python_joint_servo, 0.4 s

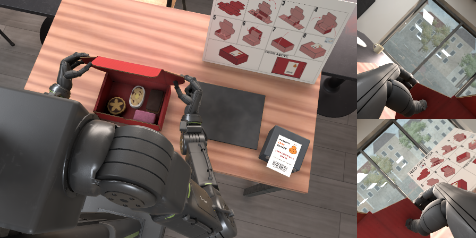R joints -17 31 -27 82 35 43 75, 407 -200 957, 62 78 3, 77 -62 13, 13, tips 13 25 104, 20 50 106, 5 52 105, -8 33 55, -18 33 50. L joints -13 26 -39 88 50 41 52, 405 100 973, 62 -78 4, -77 -62 -13, 15, tips 13 -25 104, 18 -52 105, 3 -52 105, -10 -53 102, -23 -53 92. Torso joints 926. Base. Camera 25 -288 1812, 29 7 -95, 22 -98 -1
right.servo_j([-0.291, 0.537, -0.475, 1.438, 0.607, 0.742, 1.308])
right.gripper.move(0.013)
right.move_thumb(0.013, 0.025, 0.104)
right.move_index(0.020, 0.050, 0.106)
right.move_middle(0.005, 0.052, 0.105)
right.move_ring(-0.008, 0.033, 0.055)
right.move_little(-0.018, 0.033, 0.050)
left.servo_j([-0.230, 0.447, -0.678, 1.543, 0.874, 0.717, 0.908])
left.gripper.move(0.015)
left.move_thumb(0.013, -0.025, 0.104)
left.move_index(0.018, -0.052, 0.105)
left.move_middle(0.003, -0.052, 0.105)
left.move_ring(-0.010, -0.053, 0.102)
left.move_little(-0.023, -0.053, 0.092)
torso.move(0.926)
base.move(0.000, 0.000, 0.000)

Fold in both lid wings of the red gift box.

right.servo_j([-0.368, 0.462, -0.413, 1.479, 0.640, 0.744, 1.214])
right.gripper.move(0.004)
right.move_thumb(0.012, 0.028, 0.104)
right.move_index(0.020, 0.047, 0.105)
right.move_middle(0.005, 0.044, 0.105)
right.move_little(-0.018, 0.033, 0.049)
left.servo_j([-0.299, 0.375, -0.635, 1.560, 0.897, 0.752, 0.822])
left.gripper.move(0.002)
left.move_thumb(0.013, -0.028, 0.104)
left.move_index(0.018, -0.043, 0.106)
left.move_middle(0.003, -0.044, 0.105)
left.move_ring(-0.010, -0.047, 0.102)
left.move_little(-0.023, -0.054, 0.092)
